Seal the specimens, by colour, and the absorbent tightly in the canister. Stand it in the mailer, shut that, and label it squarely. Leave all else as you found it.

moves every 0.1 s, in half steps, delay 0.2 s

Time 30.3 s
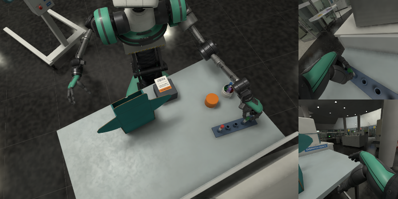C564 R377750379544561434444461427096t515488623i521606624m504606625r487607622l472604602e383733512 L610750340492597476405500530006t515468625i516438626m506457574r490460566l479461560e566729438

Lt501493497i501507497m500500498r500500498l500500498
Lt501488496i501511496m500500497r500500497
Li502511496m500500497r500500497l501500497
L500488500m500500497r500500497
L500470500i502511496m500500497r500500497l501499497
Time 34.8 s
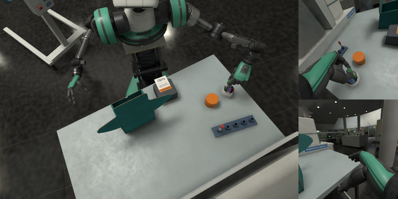C564 R377750379544561434444461427096t515488623i521606624m504606625r487607622l472604602e383733512 L592740391477597509531499595004t515467624i516441625m507455563r490457556l478459551e586733477

L500548500
L498552501
L500538500
L500520500
hold
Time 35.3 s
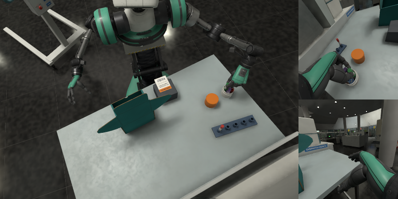C564 R377750379544561434444461427096t515488623i521606624m504606625r487607622l472604602e383733512 L592748391477597509531499595004t515467624i516441625m507455563r490457556l478459551e585736478

hold
Lt501491497i501508497
Lt500497499i500503499
Lt500501500i500499500
Lt500502500i500499500
Lt500502500i500498500
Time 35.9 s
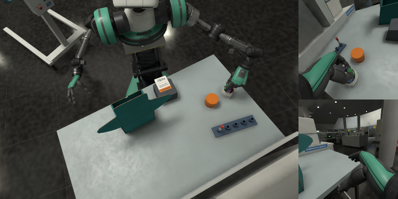C564 R377750379544561434444461427096t515488623i521606624m504606625r487607622l472604602e383733512 L592750391477597509531499595005t515467624i516440625m507455563r490457556l478459551e584737479

Lt500502500i500498500
Lt500502500i500498500
Lt500502500i499498500m500500502r500500503l500501503
L500496500m500501507r500501504
L500470500m500501505r500502507l501502504
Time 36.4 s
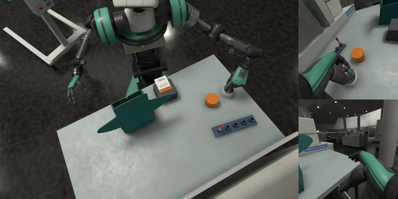C564 R377750379544561434444461427096t515488623i521606624m504606625r487607622l472604602e383733512 L592750391477597509531499595010t515470624i516437625m507455563r490457556l478459551e584737479

L498444494500496500500m500502505r500501504l501501504
L490450463500476500500m500502504r500500503l501501504
L479474429500454500500r500500502l500500503
L472490408500442500500r500500502
L472492404499438498500m499499502l500500501
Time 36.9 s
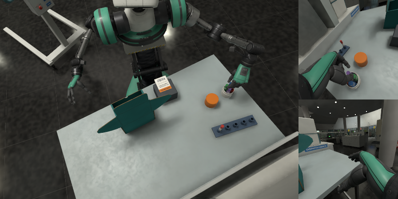C564 R377750379544561434444461427096t515488623i521606624m504606625r487607622l472604602e383733512 L591742386476597506520499598010t515471624i515435626m507458571r490458563l479461558e585734476

L472492404499438498500r500501501
L471490404497438499500r500501501
L471490404497438499500m500499501
L471490404497438499500m500499501r500501501
L471492406499438498500m500499501
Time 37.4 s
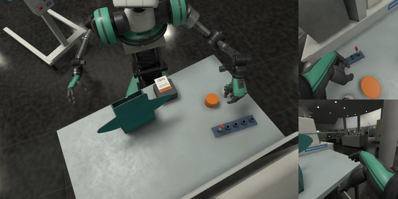C564 R377750379544561434444461427096t515488623i521606624m504606625r487607622l472604602e383733512 L584739361476597493467499594010t515471624i515435626m506458573r490459565l478461559e581734462

L470494409499438496500
L474494420499438496500
L477498432497442499500
L482508445497460499500
L486518456499482498500
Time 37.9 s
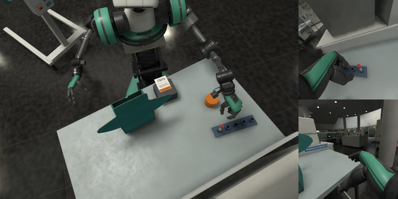C564 R377750379544561434444461427096t515488623i521606624m504606625r487607622l472604602e383733512 L577737338484597482423499564010t515471624i515435626m506457574r490460566l479461559e569730441

L492516475
L497506491
hold
hold
L504522501t500502500i500497500
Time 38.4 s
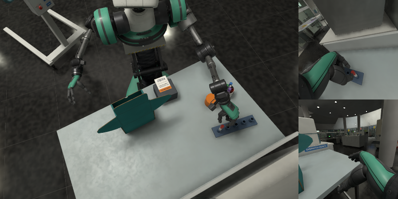C564 R377750379544561434444461427096t515488623i521606624m504606625r487607622l472604602e383733512 L575740330487597479416500554010t515471624i515435626m506457574r490460566l479461559e562727433

L508544499t500504500i500495500
L508552497t500504500i500496500
L501540496
L497524497
hold
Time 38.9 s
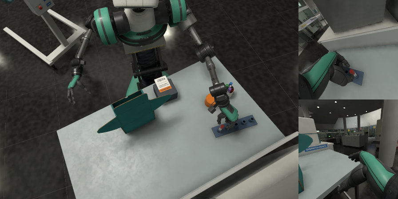C564 R377750379544561434444461427096t515488623i521606624m504606625r487607622l472604602e383733512 L576748330487597479416500554016t515475624i515431626m506456574r490460566l479461559e562729434

hold
hold
Lt500495500i500505500
hold
Lt500495500i500506500
Lt500496500i500506500
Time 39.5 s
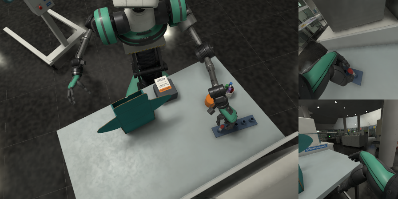C564 R377750379544561434444461427096t515488623i521606624m504606625r487607622l472604602e383733512 L576750329487597479416500554013t515473624i515433626m506457574r490460566l479461559e561730435

Lt500496500i500506500
Lt500496500i501506500
Lt500499500i500502500
Lt500495499i501506498m500500499r500500499
Lt501491497i502510496m500500497r500500497l500499498
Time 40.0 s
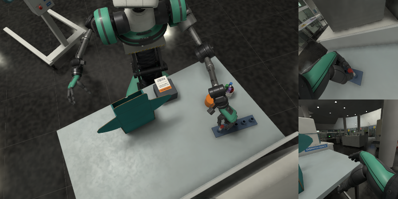C564 R377750379544561434444461427096t515488623i521606624m504606625r487607622l472604602e383733512 L576750330487597479416500554005t515469625i516440626m506457574r490460566l479461559e561730435

Lt501488496i502511496l501500497
L500490500m500500497r500500497l501499497
L500470500t501487496i501511496m500500497r500500497l501499498
L500446500m500500497r500500497l500500498
L500428500t501488497m500500497r500500497l500500498
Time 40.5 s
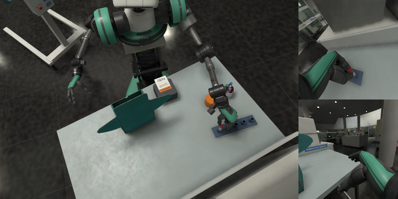C564 R377750379544561434444461427096t515488623i521606624m504606625r487607622l472604602e383733512 L576748329487597479416500554004t515468624i516442625m506456571r490460563l479460556e561730434

L510428518500512500500
L526440548500536500500m500500497r500499497l500499498
L543454572500554500500
L547456579501560502500m500500497l500499498
L545458580501560502500m500500497r500499498
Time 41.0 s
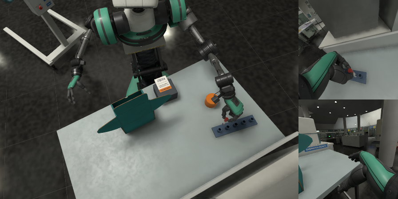C564 R377750378544561434444461427096t515488623i521606624m504606625r487607622l472604602e383733512 L579733336484597482425500566004t515468624i516442625m506456566r490460558l479459553e566726435

L543464580501562502500
L545472580500562500500
L547480584500562500500m500499499r499498499
L549488585501560502500
L550498587501560502500
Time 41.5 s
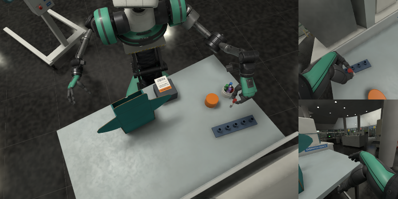C564 R377750379544561434444461427096t515488623i521606624m504606625r487607622l472604602e383733512 L590723357478597492470501595004t515468624i516442625m506456563r490459556l478459551e579726450

L545502580501562502500
L538506572501562502500
L532510559501550502500
L526520548500528500500
L517520532502512499500
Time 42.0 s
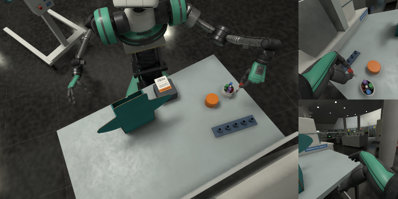C564 R377750379544561434444461427096t515488623i521606624m504606625r487607622l472604602e383733512 L601724377476597505523501597005t515468624i516442625m506455563r490457556l478459551e586723458

L508510516
hold
hold
hold
L489514516e509506535
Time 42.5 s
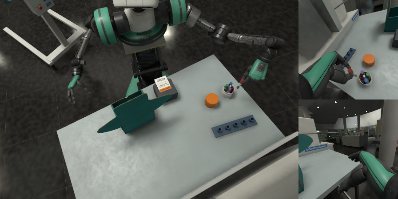C564 R377750379544561434444461427096t515488623i521606624m504606625r487607622l472604602e383733512 L604726383477597508531500595005t515468624i516442625m506455563r490457556l478459551e587723462

L476528529502498499500e513514557
L481544525
L493552511503500501500
L498544501
L499528498
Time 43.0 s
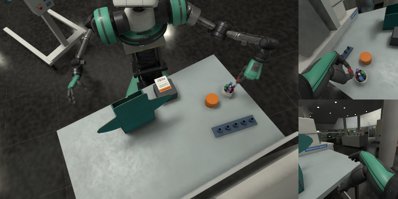C564 R377750379544561434444461427096t515488623i521606624m504606625r487607622l472604602e383733512 L601733388477597508530499595005t515468624i516442625m506455563r490457556l478459551e589725470

L500518500
L501516502
L500510500
hold
L500500500
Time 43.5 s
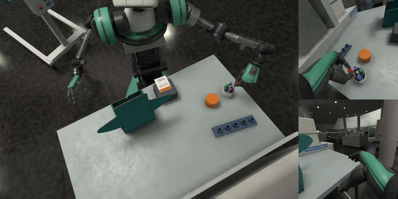C564 R377750379544561434444461427096t515488623i521606624m504606625r487607622l472604602e383733512 L601740387477597509531498595005t515468624i516442625m506455563r490457556l478459551e588728472

hold
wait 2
L500524500
L500548500
L500552500
L500538500
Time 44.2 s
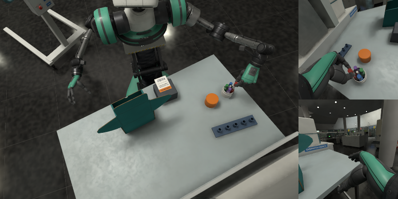C564 R377750379544561434444461427096t515488623i521606624m504606625r487607622l472604602e383733512 L601742387477597509531498595005t515468624i516442625m506455563r490457556l478459551e587729472

L500520500
hold
hold
hold
hold
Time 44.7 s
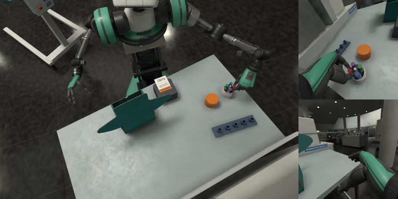C564 R377750379544561434444461427096t515488623i521606624m504606625r487607622l472604602e383733512 L601750387477597509531498595005t515468624i516442625m506455563r490457556l478459551e586732474

hold
Lt501494498i501506498
Lt499500500i500501500
Lt500501500i500499500
Lt500501500i500498500
Lt501502500i500498500
Lt500503500i499497500
Li499497500m500500501
Lt500501500m500500502r500501502l500501504
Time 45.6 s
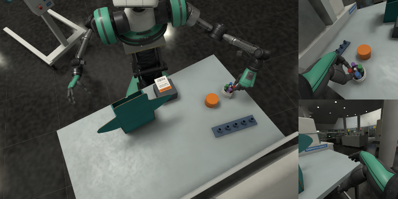C564 R377750379544561434444461427096t515488623i521606624m504606625r487607622l472604602e383733512 L601750387477597509531498595008t515470625i516439626m506455563r490457556l478459551e586732474

Li500498500m500501507r500502506l500501503
Lt500499500m500501504r500501504l501503504
L500482500m500501507r500503504l501502503
L500454500m500500505r500502504l501501503
L479440492496504495500m500500505
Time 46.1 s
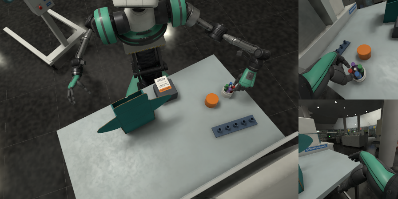C564 R377750379544561434444461427096t515488623i521606624m504606625r487607622l472604602e383733512 L601750387477597509531498595011t515472625i515435626m506456568r490459560l478460555e586732474

L442450479494512489500l501500502
L413472468491518484500r500499502
L403494461490522482500l500500501
L405518462490522482500m500500501l500499501
L411538466490522482500
